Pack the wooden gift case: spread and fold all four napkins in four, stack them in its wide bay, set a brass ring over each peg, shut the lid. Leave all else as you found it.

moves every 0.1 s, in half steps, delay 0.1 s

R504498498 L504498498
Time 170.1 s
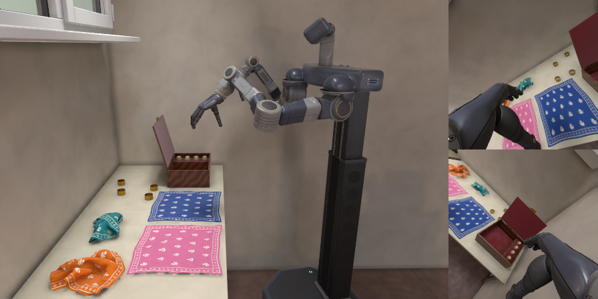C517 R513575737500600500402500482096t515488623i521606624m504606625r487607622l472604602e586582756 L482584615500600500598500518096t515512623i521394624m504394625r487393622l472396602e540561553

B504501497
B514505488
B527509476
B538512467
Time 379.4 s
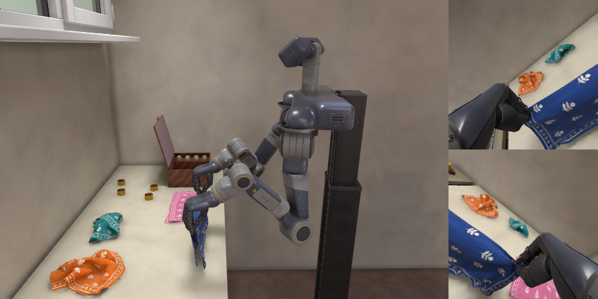C517 R472639570475597500403475498000t516534623i521546624m505544624r488547622l473549609e530637633 L471639502475597499597525502000t514460624i522455624m505452626r487453622l472451610e560652506

R427462503500500513500 L429460504500500513500
R420474504499500512500 L424472502502500512500
R419482505498500510500 L420482502501500511500e451474447
R418488503498500510500 L420486502500500509500e449472455
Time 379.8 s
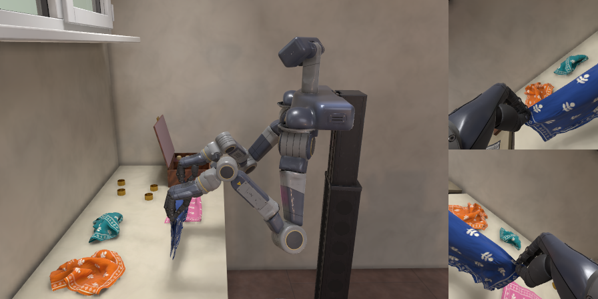C517 R452631570467594500406467498000t516534623i521546624m505544624r488547622l473549609e523631633 L452631503466594499594534502000t514460624i522455624m505452626r487453622l472451610e549646490

R416490504500500509500 L419488500500500509500e448474467
R415492502500498509500 L419492500500500509500e448474475
R417494501499498507500 L420494500499500507500e449474482
R425496504498500505500 L428496500499500507500e453474489
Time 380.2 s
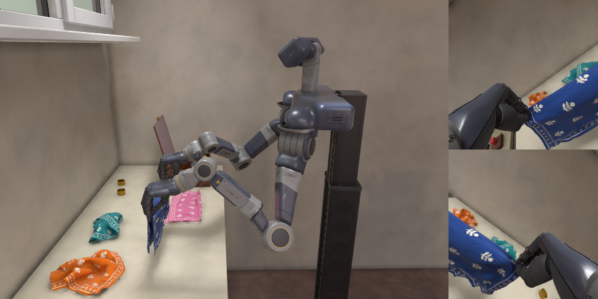C517 R436630570462593499407462498000t516534623i521546624m505544624r488547622l473549609e517625631 L436630503462593499593538502000t514460624i522455624m505452626r487453622l472451610e537640484

R436498503498500505500 L437498502e460478492
R454500502500500504500 L454500499e469482496
R470500503 L470500500499500503500e478488498
R486500503 L487498500
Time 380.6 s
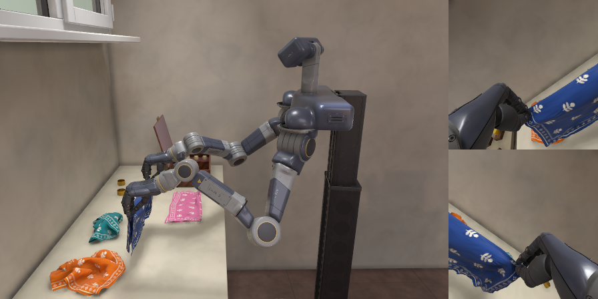C517 R422629570460592499408460498000t516534623i521546624m505544624r488547622l473549609e513620629 L423629503460592499592540501000t514460624i522455624m505452626r487453622l472451610e530635482

hold
L503498501
hold
hold
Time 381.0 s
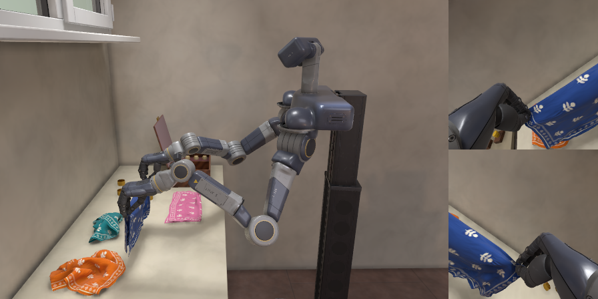C517 R421629570460592499408460498000t516534623i521546624m505544624r488547622l473549609e513620629 L422629503459591499591541501000t514460624i522455624m505452626r487453622l472451610e530635482

hold
hold
R508508502 L508508502
R514518501 L514518501
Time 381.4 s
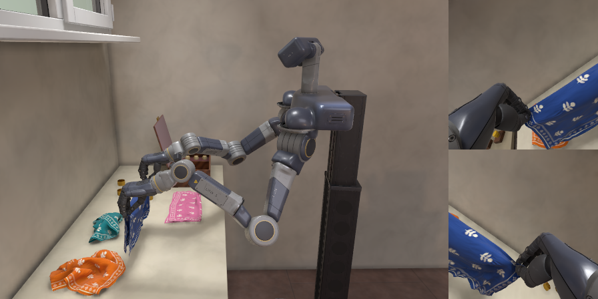C517 R421630570460592499409460498000t516534623i521546624m505544624r488547622l473549609e513621629 L422629503459591499591541501000t514460624i522455624m505452626r487453622l472451610e530636483

R526528502 L526528502
R538536503 L537534501
R552538504e529532516 L551536502499500498500
R561536504499500498500 L560534502501500497500
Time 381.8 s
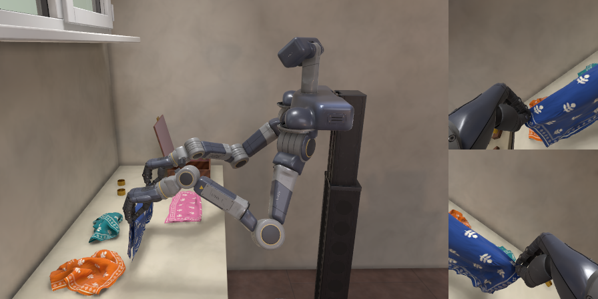C517 R429637570460591499409460498000t516534623i521546624m505544624r488547622l473549609e519627632 L430637503460592499592540501000t514460624i522455624m505452626r487453622l472451610e539642487

R565536504500500496500 L564534502501500497500
R565536504 L564536502500500496500
R564536502501500497500 L564536502
R564540502500500496500 L562536501
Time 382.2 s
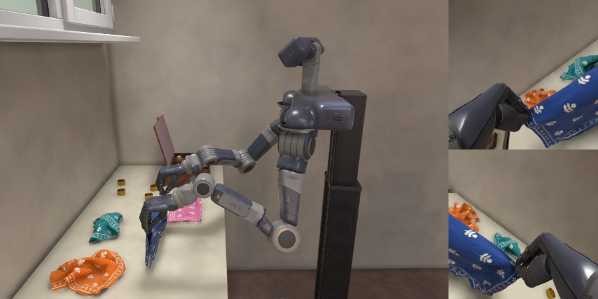C517 R441645570461592499408461498000t516534623i521546624m505544624r488547622l473549609e528635634 L442644503462592499592538502000t514460624i522455624m505452626r487453622l472451610e553650498

R563542503500500496500 L560538502498500496500
R558544503500500496500e544528510 L560542502500500496500
R556546502500500496500 L558544503500500496500
R556548502500500496500 L554546503499500494500
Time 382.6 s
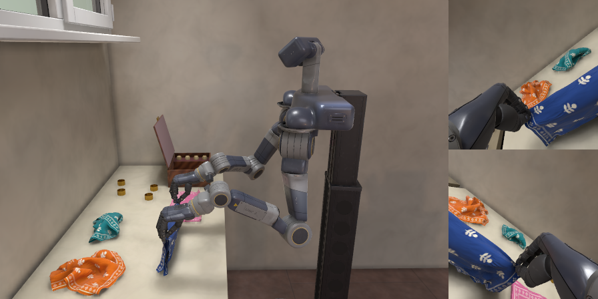C517 R454654570464593499407464498000t516534623i521546624m505544624r488547622l473549609e538642636 L455654503463593500593537502000t514460624i522455624m505452626r487453622l472451610e565653521

R557550501502500495500 L553550501499500494500
R556548502501500493500 L552552499501500493500
R556546502501500493500 L550552500500500491500e514478581
R555548500501500493500 L548550501500500491500e510478570
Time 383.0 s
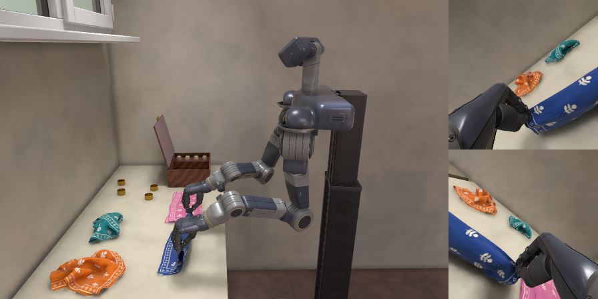C517 R466665571468595499405468498000t516534623i521546624m505544624r488547622l473549609e551648635 L466665504468595499595532502000t514460624i522455624m505452626r487453622l472451610e569649542

R548544501501500493500 L546544501501500493500
R544538501501500493500 L541538501499500494500
R534528500500500496500 L534528500499500494500
R523518501501500497500 L524518498
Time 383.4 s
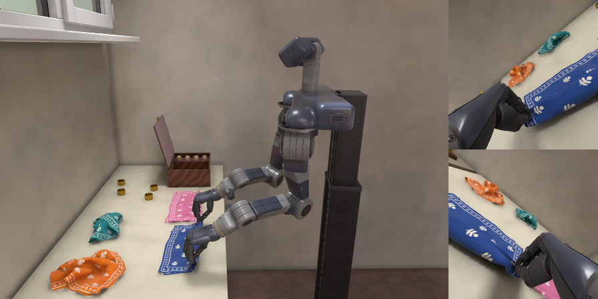C517 R476674571473596499404473498000t516534623i521547624m505544624r488547622l473549609e563651633 L475674504473596499596527502000t514460624i522455624m505452626r487453622l472451610e572645552

R512508501
L504502500
R501500502
hold
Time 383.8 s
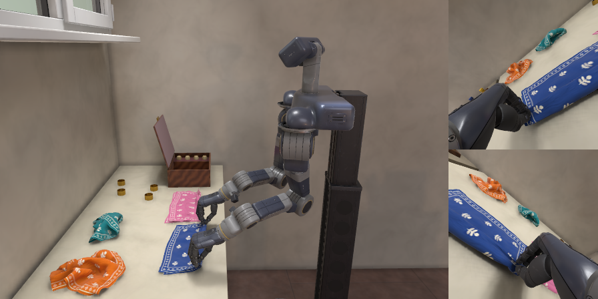C517 R478676571474597500403474498000t516534623i521547624m505544624r488547622l473549609e564652633 L478676504474597499597526502000t514460624i522455624m505452626r487453622l472451610e572644553

hold
Rt504535484m501492495 Lt506464480
Rt502526490i498490495m500500498r499506501l498506501 Lt504475488i498509495m500504496r499494500l499495500
Rt500505499i500510502m500515501r499514501l498516501 Lt501499497i500491500m499488500r499484501l498484501
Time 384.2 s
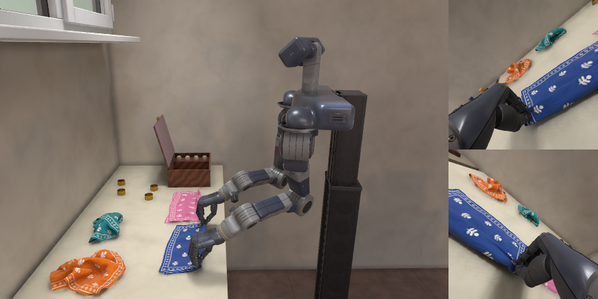C517 R478676571474597500403474498000t516535623i520548625m504545624r488548622l472550609e565652633 L478676504474597499597526502000t514459624i522454624m504451626r487452622l472451609e572644553

Rt499489501i501520501m499526503r499522500l499524500 Lt500517501i500477502m499476502r500477500l499477500
Rt501485502i503517500m500521501r500516500l501518499 Lt501522502i500476502m500481500r500482500l501481500
Rt500484502i503518499m500515500r501508499 Lt501519502i499480501m500486499r501489499
Rt500493501i501509500m501505499r501506499l501504500 Lt500508500i499492499m500496498l501495499
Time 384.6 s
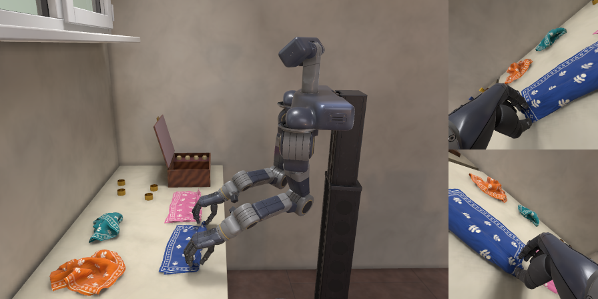C517 R478676571474597500403474498032t515523625i521569625m504570625r487568622l472572609e565652633 L478676504474597499597526502034t515478625i521428626m504429626r487430622l472428610e572644553

Lt500501499i500499499
Li500501500r500499500
Ri500499500
hold
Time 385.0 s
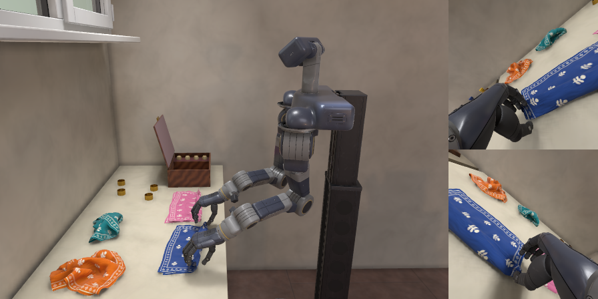C517 R478676571474597500403474498035t515522625i521571626m504571625r488572621l472574610e565652633 L478676504474597499597526502034t515477624i521429626m504428625r487428622l472426609e572644553

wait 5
R503486501498498496500t500493500i500508500m500508500r500507500l500507500 L502486499500504496500t500508501i500492500m500492500r500492500l501493500
R502472504499494494500r500508500l500508500 L503470496501506493500
R501456506501490488500e459490517 L503456494499510489500t500507500l500494500
R501450506501484486500e446486522 L504450495500516487500
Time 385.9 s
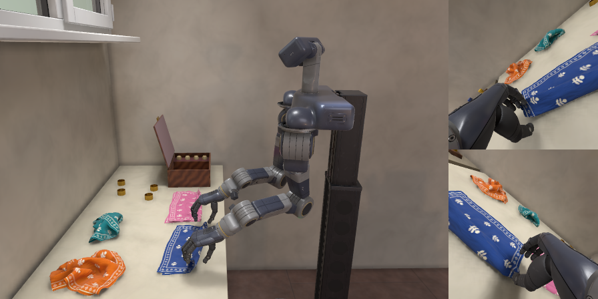C517 R479672572478597499403478495047t515516625i521578626m504578625r488579621l472581610e560651635 L478672503478597500597522499047t515484625i521422626m504421625r487422622l473420609e571647547

R496456502502476487500 L506456499500524487500l500499500
R489468497502470490500 L509468504499530489500
R485476492501468493500 L511476508498532492500
R479480491501470493500 L511478512499532494500
